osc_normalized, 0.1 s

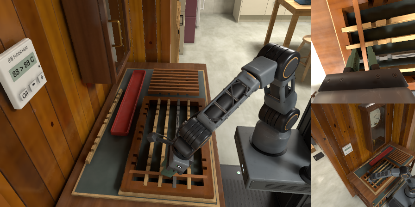R 491 288 851, 42 0 -91, 1 -100 0, 24. Camera 455 761 1488, 11 -79 -61, -99 -12 -3

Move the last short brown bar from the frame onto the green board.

[-0.001, -0.001, -0.016, 0.000, 0.000, 0.000, 0.49]
